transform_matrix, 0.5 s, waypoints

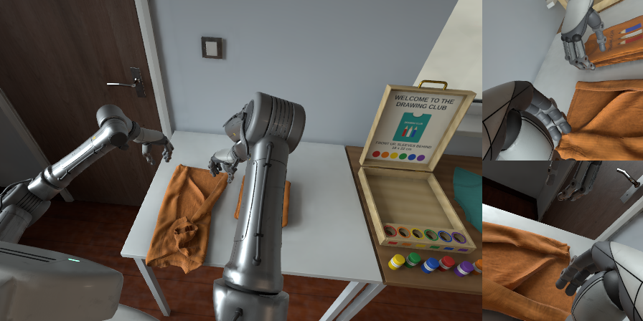R 697 -89 113, -1 0 -100, 50 87 0, 49, tips 13 19 134, 25 83 135, 6 83 135, -11 84 131. L 696 146 164, 0 0 -100, -60 80 0, 32, tips 15 -26 134, 25 -75 136, 6 -75 135, -11 -75 132. Base. Camera 25 -224 863, 71 7 -70, 13 -99 4
right matrix: -0.869 0.495 -0.006 0.697 0.495 0.869 -0.002 -0.089 0.004 -0.005 -1.000 0.113; gripper: 0.049; thumb: 0.013 0.019 0.134; index: 0.025 0.083 0.135; middle: 0.006 0.083 0.135; ring: -0.011 0.084 0.131
left matrix: -0.800 -0.600 0.002 0.696 -0.600 0.800 0.000 0.146 -0.002 -0.002 -1.000 0.164; gripper: 0.032; thumb: 0.015 -0.026 0.134; index: 0.025 -0.075 0.136; middle: 0.006 -0.075 0.135; ring: -0.011 -0.075 0.132
base: 0.000 0.000 0.000

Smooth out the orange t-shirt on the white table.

right matrix: -0.868 0.497 0.002 0.780 0.497 0.868 -0.001 -0.092 -0.002 0.000 -1.000 0.088; thumb: 0.014 0.018 0.134
left matrix: -0.800 -0.600 0.002 0.696 -0.600 0.800 0.000 0.146 -0.002 -0.001 -1.000 0.164; middle: 0.006 -0.074 0.135
